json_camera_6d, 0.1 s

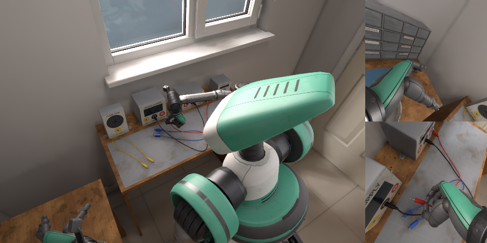R -67 16 1135, -52 61 59, 76 1 65, 0, tips 17 37 106, 19 53 108, 7 45 63, -10 42 56, -22 42 51. L -337 267 625, -25 -31 92, 95 -24 18, 96, tips 15 12 123, 21 -106 124, 4 -106 125, -13 -107 122, -28 -104 102. Base. Camera 1648, 2 -69 -73
{"right": {"position": [-0.067, 0.016, 1.135], "rotation": [-0.391, -0.790, 0.472, 0.759, 0.014, 0.651], "gripper": 0.000, "thumb": [0.017, 0.037, 0.106], "index": [0.019, 0.053, 0.108], "middle": [0.007, 0.045, 0.063], "ring": [-0.010, 0.042, 0.056], "little": [-0.022, 0.042, 0.051]}, "left": {"position": [-0.337, 0.267, 0.625], "rotation": [-0.168, -0.920, -0.354, 0.952, -0.244, 0.182], "gripper": 0.096, "thumb": [0.015, 0.012, 0.123], "index": [0.021, -0.106, 0.124], "middle": [0.004, -0.106, 0.125], "ring": [-0.013, -0.107, 0.122], "little": [-0.028, -0.104, 0.102]}, "base": [0.000, 0.000, 0.000]}

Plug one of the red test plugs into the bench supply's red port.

{"right": {"position": [-0.068, 0.021, 1.142], "rotation": [-0.390, -0.790, 0.473, 0.757, 0.017, 0.653], "gripper": 0.000, "thumb": [0.018, 0.044, 0.103], "index": [0.020, 0.047, 0.105], "middle": [0.007, 0.045, 0.063], "ring": [-0.010, 0.043, 0.056], "little": [-0.022, 0.042, 0.051]}, "left": {"position": [-0.337, 0.267, 0.625], "rotation": [-0.168, -0.920, -0.355, 0.953, -0.244, 0.182], "gripper": 0.096, "thumb": [0.015, 0.012, 0.123], "index": [0.021, -0.106, 0.124], "middle": [0.004, -0.106, 0.125], "ring": [-0.013, -0.107, 0.122], "little": [-0.028, -0.104, 0.102]}, "base": [0.000, 0.000, 0.000]}
